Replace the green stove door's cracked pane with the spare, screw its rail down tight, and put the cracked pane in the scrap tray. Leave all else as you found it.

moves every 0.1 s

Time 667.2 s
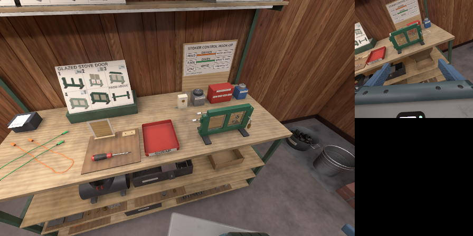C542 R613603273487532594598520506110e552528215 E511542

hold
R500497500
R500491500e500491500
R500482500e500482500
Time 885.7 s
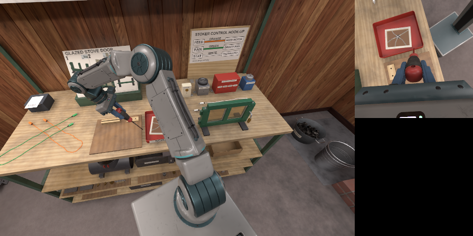C550 R429638374546589504502504400031e482552346 E472550

R447534490496488496500e450545505
R456538491497490497500e457544503
R474538495498494498500e472535503
R488535498e483524502
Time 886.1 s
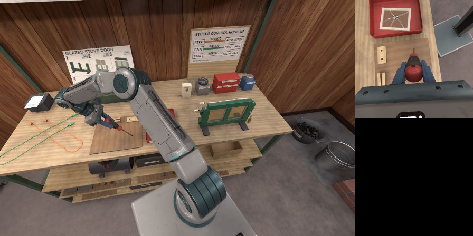C550 R414653371550586506514500401031e465569348 E472550

R490528500e487520501
R482522498e482522497
R473526496e479529496
R471531496
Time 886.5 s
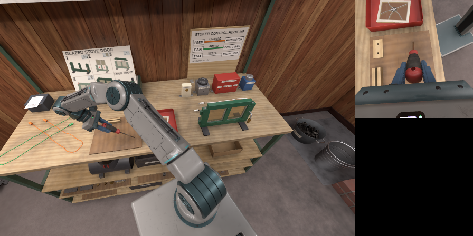C550 R406662370553584507513500401031e456579346 E472550

R471537497499499505490
R474538498499500505490
R479538498500500504490
R483537498
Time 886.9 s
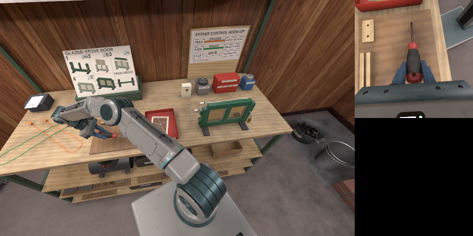C550 R396677368551586507513500401031e447594342 E472550

R488534499
R492529500
R495522500
R497514501
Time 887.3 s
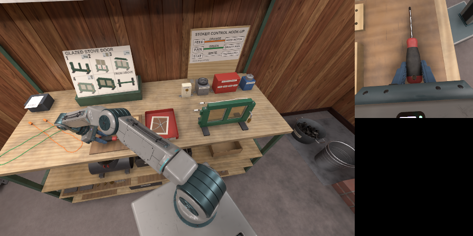C550 R394687368551586507514500401032e442605339 E472550

R498508501
hold
hold
R500500500500500500500
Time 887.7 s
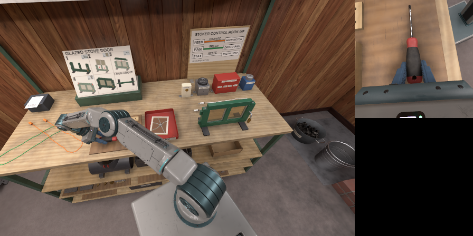C550 R393688368551586507513500401031e442607339 E472550

hold
hold
hold
R500500500500500500500
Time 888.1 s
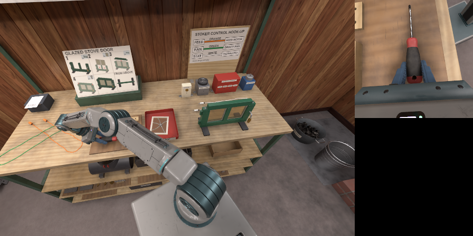C550 R393688368551586507514500401031e442606338 E472550

hold
hold
hold
R500500500500500500525
hold
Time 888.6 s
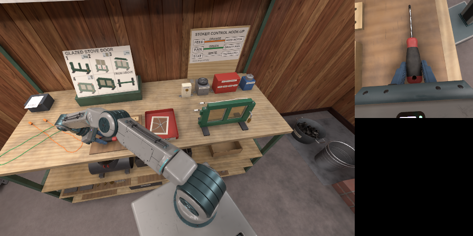C550 R393688368552585507514500401049e442607338 E472550

hold
hold
hold
hold
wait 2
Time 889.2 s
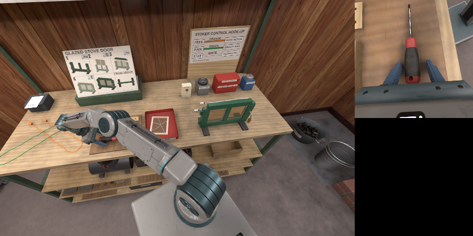C550 R393688368552585507514500401056e442607338 E472550

R501500500499500502500
R501500500499500503500
hold
hold
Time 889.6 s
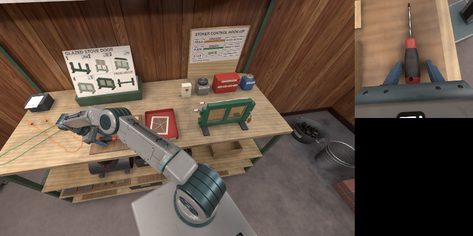C550 R394688368549587507514500401056e443605340 E472550

R500498500
R500488501
R500475501
R500462500
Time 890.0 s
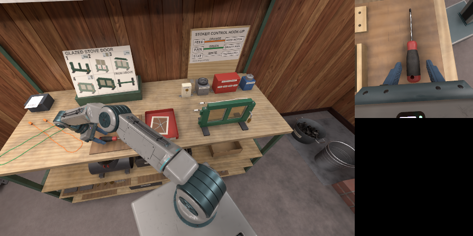C550 R393682368549587507514500401056e444601340 E472550

R504455497
R510452494
R516454490
R521458486e523456507
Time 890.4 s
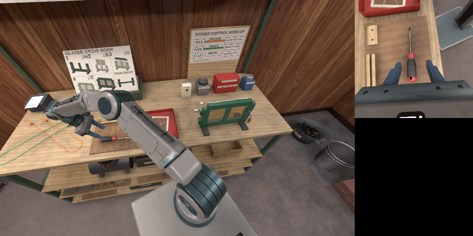C550 R398663365549587507514500401056e449585341 E472550

R523463484
R521470486
R516478489
R509488494
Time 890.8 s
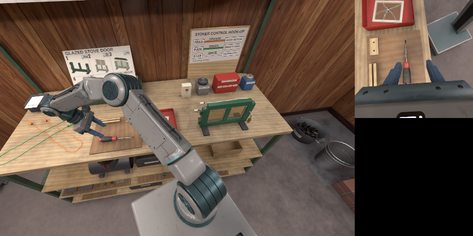C550 R405652360549587507514500401056e458570343 E472550

hold
hold
hold
hold
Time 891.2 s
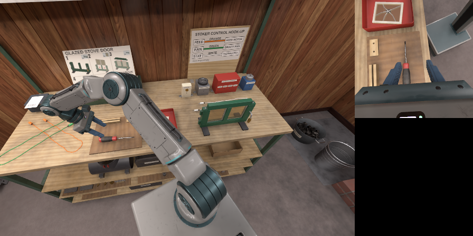C550 R406651360549587507514500401056e458569342 E472550

hold
hold
hold
hold
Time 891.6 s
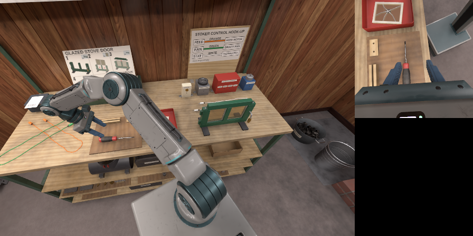C550 R406651360549587507514500401056e458569342 E472550

hold
hold
hold
hold
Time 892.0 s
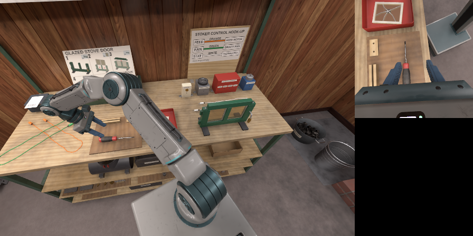C550 R406651360549587507514500401056e458569342 E472550

done
